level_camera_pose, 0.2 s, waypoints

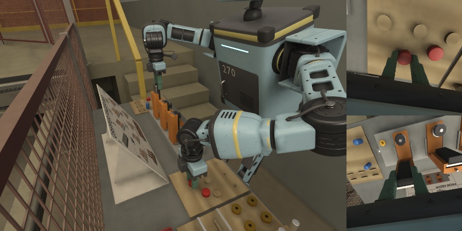R -86 341 841, 0 100 0, 40 0 -92, 29. L 44 531 425, 1 100 0, 39 -1 -92, 26. Base. Camera 546, -2 52 85, 100 4 0
R479585460500600500540500408029 L511633356501600500539499408026 B500500500

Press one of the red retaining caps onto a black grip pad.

R479592460500600500540500408000 L511633356501600500539499408000
